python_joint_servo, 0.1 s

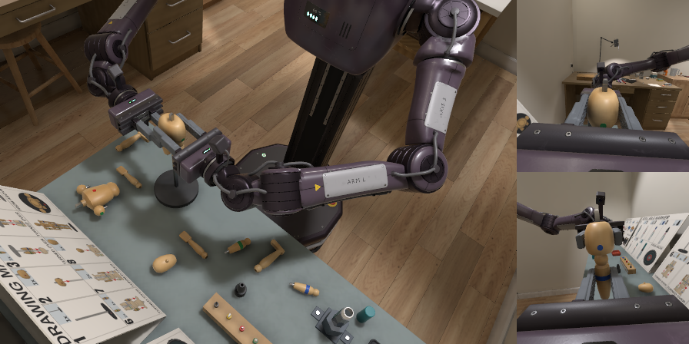R joints 42 54 -55 83 -36 55 39, 541 -126 181, 10 99 -3, 100 -10 1, 23. L joints 54 25 -59 75 -41 41 41, 542 -104 235, -10 -100 1, -100 10 -1, 46. Torso joints 722. Base. Camera 887 284 827, -52 -26 -81, -60 79 13
right.servo_j([0.737, 0.945, -0.952, 1.446, -0.622, 0.961, 0.683])
right.gripper.move(0.023)
left.servo_j([0.944, 0.433, -1.030, 1.313, -0.712, 0.724, 0.712])
left.gripper.move(0.046)
torso.move(0.722)
base.move(0.000, 0.000, 0.000)

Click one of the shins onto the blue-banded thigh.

right.servo_j([0.729, 0.937, -0.950, 1.437, -0.612, 0.972, 0.678])
right.gripper.move(0.041)
left.servo_j([0.947, 0.434, -1.031, 1.316, -0.719, 0.714, 0.719])
left.gripper.move(0.037)
